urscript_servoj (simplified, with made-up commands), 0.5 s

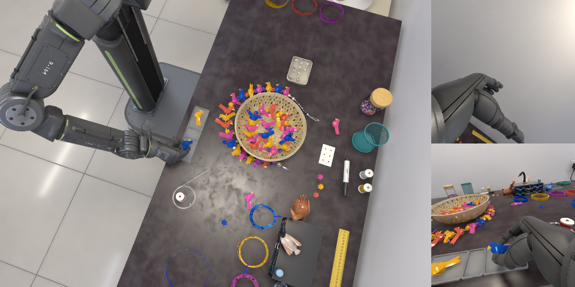R joints -53 55 -1 102 32 12 69, 280 -350 792, 30 65 -70, 90 -43 0, 10, tips 13 22 105, 13 53 106, 5 37 57, -8 35 51, -17 34 47. L joints 52 16 -45 132 6 -68 137, 477 -65 1326, 33 -94 12, -94 -33 4, 81, tips 13 10 103, 18 -89 104, 3 -89 105, -11 -90 102, -24 -88 86. Torso joints 799. Camera 463 -578 1756, -8 27 -96, 95 32 1
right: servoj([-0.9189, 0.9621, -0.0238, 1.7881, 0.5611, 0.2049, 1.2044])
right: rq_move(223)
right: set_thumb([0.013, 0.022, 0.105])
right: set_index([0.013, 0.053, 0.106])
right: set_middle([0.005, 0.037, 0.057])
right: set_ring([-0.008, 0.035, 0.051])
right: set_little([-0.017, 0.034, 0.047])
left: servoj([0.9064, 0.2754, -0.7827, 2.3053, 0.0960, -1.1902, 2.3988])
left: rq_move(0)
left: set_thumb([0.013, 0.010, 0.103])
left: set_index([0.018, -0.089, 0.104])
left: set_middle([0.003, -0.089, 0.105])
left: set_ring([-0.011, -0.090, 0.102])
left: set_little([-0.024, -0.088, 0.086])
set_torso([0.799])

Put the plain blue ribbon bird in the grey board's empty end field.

right: servoj([-0.7849, 1.0662, -0.2103, 1.6833, 0.5311, 0.3031, 1.2646])
right: rq_move(255)
right: set_thumb([0.013, 0.028, 0.103])
right: set_index([0.014, 0.049, 0.105])
left: servoj([0.9068, 0.2750, -0.7829, 2.3035, 0.0959, -1.1898, 2.3986])
